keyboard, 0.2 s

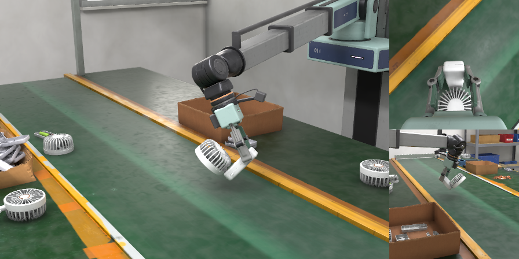R 127 455 1247, 40 89 -22, -22 -14 -96, 41. Camera 558, 0 30 95, 100 1 0

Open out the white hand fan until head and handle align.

> a4 r3 k1 e3 l7 x9
